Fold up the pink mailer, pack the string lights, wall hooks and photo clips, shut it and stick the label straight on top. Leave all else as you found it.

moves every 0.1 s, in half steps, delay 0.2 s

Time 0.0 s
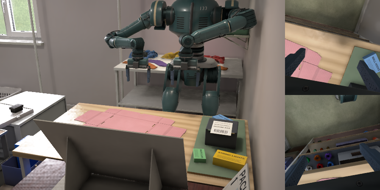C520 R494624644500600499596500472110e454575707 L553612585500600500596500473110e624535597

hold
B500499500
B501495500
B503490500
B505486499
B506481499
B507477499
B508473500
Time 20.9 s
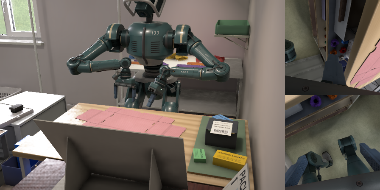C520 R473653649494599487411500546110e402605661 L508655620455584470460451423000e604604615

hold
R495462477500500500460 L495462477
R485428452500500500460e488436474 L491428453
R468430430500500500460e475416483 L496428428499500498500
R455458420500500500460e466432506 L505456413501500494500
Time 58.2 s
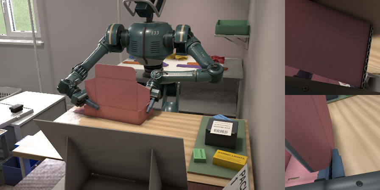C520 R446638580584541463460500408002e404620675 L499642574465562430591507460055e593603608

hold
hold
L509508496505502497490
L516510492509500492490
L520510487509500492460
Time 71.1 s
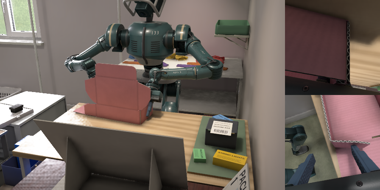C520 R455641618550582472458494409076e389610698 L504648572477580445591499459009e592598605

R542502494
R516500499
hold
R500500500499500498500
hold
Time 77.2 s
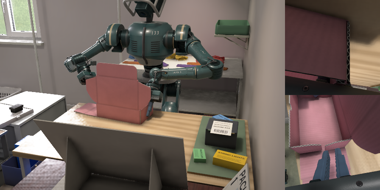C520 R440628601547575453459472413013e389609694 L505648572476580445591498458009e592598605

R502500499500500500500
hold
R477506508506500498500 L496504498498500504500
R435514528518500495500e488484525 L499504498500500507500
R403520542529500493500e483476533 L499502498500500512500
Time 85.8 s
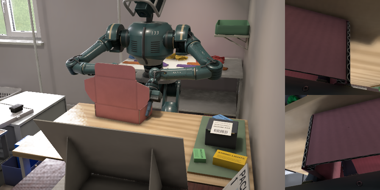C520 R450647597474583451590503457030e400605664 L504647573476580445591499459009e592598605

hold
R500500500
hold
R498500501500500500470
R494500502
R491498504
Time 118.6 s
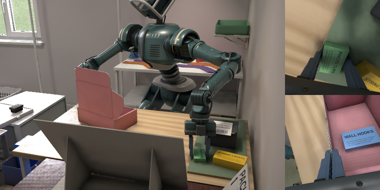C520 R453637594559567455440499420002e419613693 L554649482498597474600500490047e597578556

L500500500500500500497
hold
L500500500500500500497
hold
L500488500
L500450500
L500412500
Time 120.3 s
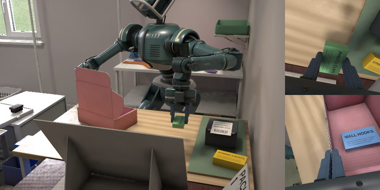C520 R453637594559567455440499420002e419613693 L531622505496598483594499467041e596575554

L403502597512528497500
L404502594509524496500
L400502592504520499500
L398502586501516502500
L398504579498510504500
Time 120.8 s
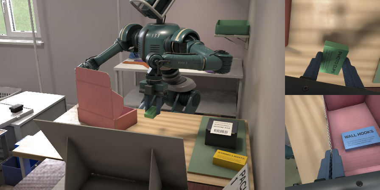C520 R453637594559567455440499420002e419613693 L509623528496600492585499447041e583576550

L396504575494506506500e407504489
L397504573493502507500
L395502569491500508500
L393502570491500508500
L395504569491500508500
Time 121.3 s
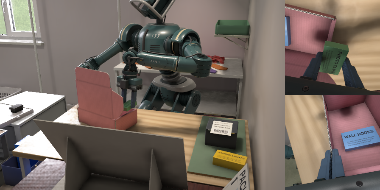C520 R453637594559567455440499420002e419613693 L482624549493599489580499440041e560578546

L398504567491500508500e397500525
L406512561493500507500
L428530547494502506500
L457554529496502505500
L482572512
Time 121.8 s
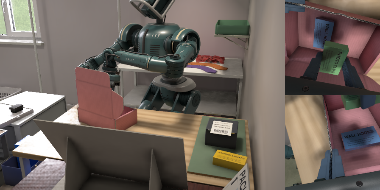C520 R453637594559567455440499420002e419613693 L453626569486597481580500440041e529581553

L495576503
L500566500
L502546499
L502522499
hold
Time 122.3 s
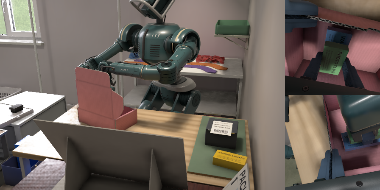C520 R453637594559567455440499420002e419613693 L449642571484597480579500439041e528588556

L500500500
hold
L500500500500500500540
hold
hold
hold
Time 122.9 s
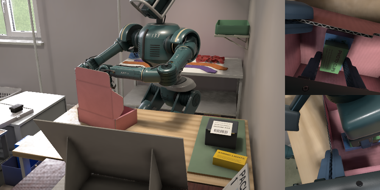C520 R453637594559567455440499420002e419613693 L449645571484597479579500439055e528590556

hold
hold
hold
hold
L501488502e496486498
L502450503
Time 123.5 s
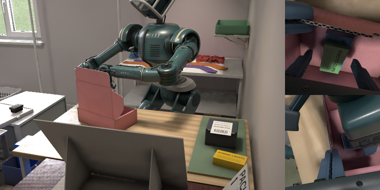C520 R453637594559567455440499420002e419613693 L449645571484597479579500439081e528590556

L508416502
L518412495502500499500
L536426481503498498500
L565458457506498494500
L591482438507500493500
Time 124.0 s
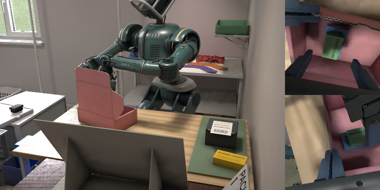C520 R453637594559567455440499420002e419613693 L451631571484597480579500439081e529583554

L603494427509500492500e607492473
L606496425511500491500e611488480
L605494426512500492500e608488489
L606494425510500493500e606490497
L606494425507496493500e596490504
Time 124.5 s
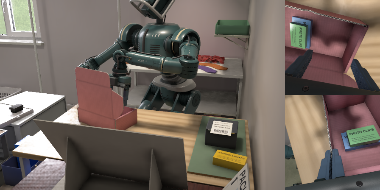C520 R453637594559567455440499420002e419613693 L474624556490599487580500440081e552579547

L604496425506488491500e585490509
L604498422504476492500e581492514
L603498420499464496500e576488517
L603498416495450496500
L600498415493440497500
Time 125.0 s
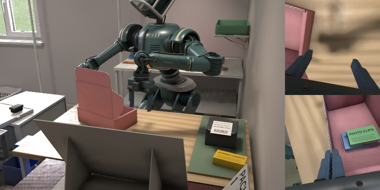C520 R453637594559567455440499420002e419613693 L501623536496600493584499446081e577577548

L600500415493434497500
L602500411491432497500
L600498412489432498500
L600498415489432498500
L602500414489430498500
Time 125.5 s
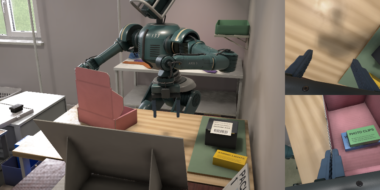C520 R453637594559567455440499420002e419613693 L528623513504599488600496497081e592575553

L602500414491430497500
L600498415491430497500
L599500418489432498500e486496490
L594508421489438498500e478496488
L586518427492446498500
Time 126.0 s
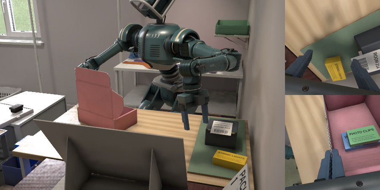C520 R453637594559567455440499420002e419613693 L554622490515598486581496558081e596575554

L569534441494462499500
L555550452496478498500
L540564462496492498500
L527564472
L513542484
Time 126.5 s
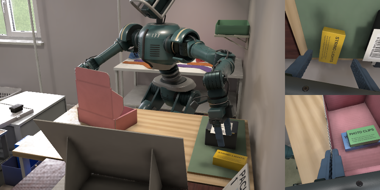C520 R453637594559567455440499420002e419613693 L577631472522597488549499587081e586577551

hold
hold
L498500501500500500500
L500500500
L498506501500500500497
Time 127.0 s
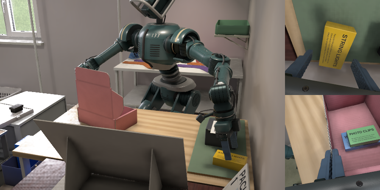C520 R453637594559567455440499420002e419613693 L579638470523597487550500587081e583579550

L497524502500500500496
L496542505500500500497
L497550507
L497544507500500500497
L498524504
L498508501500500500497
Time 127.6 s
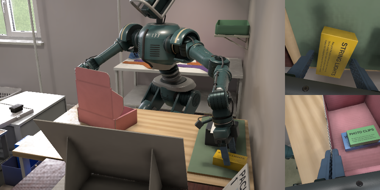C520 R453637594559567455440499420002e419613693 L579645471523597487549500587075e583582550

L500500500
L500500500500500500497
hold
L500500500500500500497
hold
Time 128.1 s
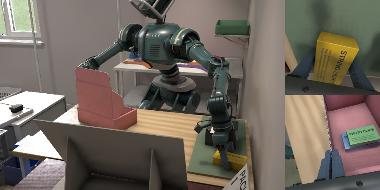C520 R453637594559567455440499420002e419613693 L579649471523597487550500587066e583583550

L500500500500500500497
hold
L500500500500500500497
hold
hold
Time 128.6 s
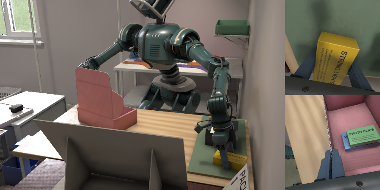C520 R453637594559567455440499420002e419613693 L578649471523597487550500587059e583583550

hold
L497458502
L491418508
L484400513500502500500
L478406517500508500500
L465422527503518501500e530470509
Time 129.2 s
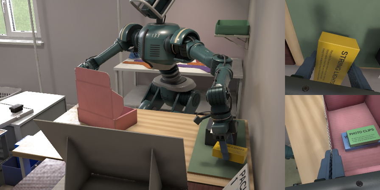C520 R453637594559567455440499420002e419613693 L577638472523597487550500587059e586580551

L451442542506528501500
L432468557506542501500
L416484569508554502500
L406494579510562501500
L399500583511566502500
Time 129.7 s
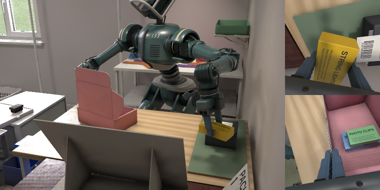C520 R453637594559567455440499420002e419613693 L562622485517597485574497567059e595574554

L397502587509568503500
L395500588509568503500
L393500589511568502500
L396502585511568502500e471502485
L395502588511570502500e462502482
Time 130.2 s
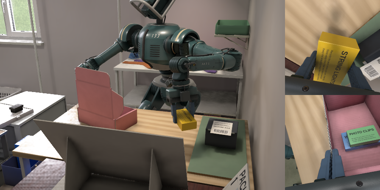C520 R453637594559567455440499420002e419613693 L538622505508599485598495519059e597574555

L397500587509568503500e456502481
L398500586508562502500
L399498583507556503500
L400500580503546505500
L398502579497534507500
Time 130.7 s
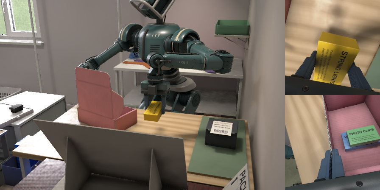C520 R453637594559567455440499420002e419613693 L512623528499600491592497460059e586576551

L401504575493520507500e424506486
L400504573489512509500
L397502570488506510500
L401504568488502510500
L414516559489500509500
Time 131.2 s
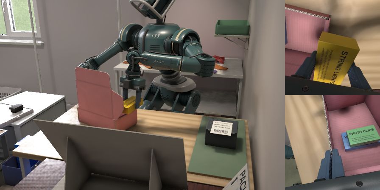C520 R453637594559567455440499420002e419613693 L485624548491599487579500439059e567578547

L438530543491498508500
L463554524
L483572511498500504500e492528505
L497582502e503530505
L500578500e506532506
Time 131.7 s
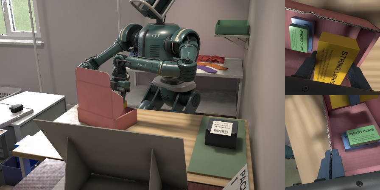C520 R453637594559567455440499420002e419613693 L468633559485597480580500440059e548583548

L500564500e502528506
L501546502e501518504
L501522502
hold
L500498500
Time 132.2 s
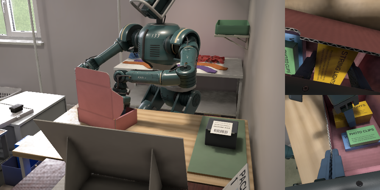C520 R453637594559567455440499420002e419613693 L468650560484597479580500439059e548591550

hold
L500500500500500500515
L500502500
L500496500
L503460501
L504418502
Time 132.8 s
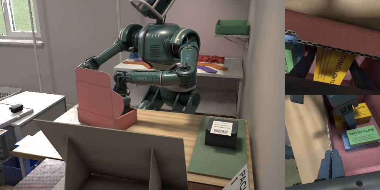C520 R453637594559567455440499420002e419613693 L468650560484597479580500439074e548591550

L505398504
L505400504503496501500
L506406501515484505500e507460493
L507412496528472510500
L508418490539462515500
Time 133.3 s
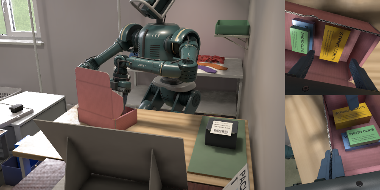C520 R453637594559567455440499420002e419613693 L469626560483597483582504443074e549582548

L507424488544454516500
L506426487545452518500
L506428487543454517500
L504456492527472511500
L501484497
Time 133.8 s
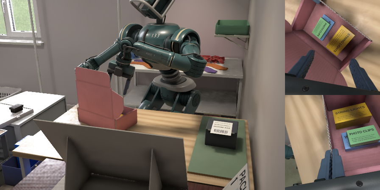C520 R453637594559567455440499420002e419613693 L471607558472596508594529481074e556578547

L498500501503500501500
hold
hold
L506488480527484504486
L513474458556468509500
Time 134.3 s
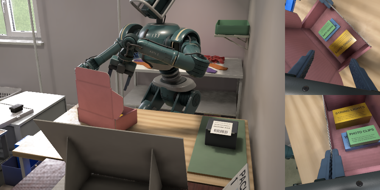C520 R453637594559567455440499420002e419613693 L471603557468593514594534492074e559578546

L516464444571460513500
L514462445571462513500
L513460444573462512500
L512460442573460512500e518512502
L512462442570462512500e519512504
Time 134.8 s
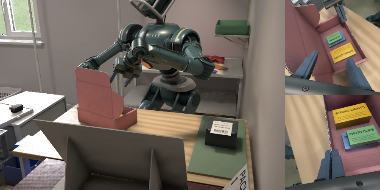C520 R453637594559567455440499420002e419613693 L474595544449570550585532542060e566582547

L509460441568462513500
L505466449562466510500
L495472463552472509500
L476490492533482507500
L463504517514492503500
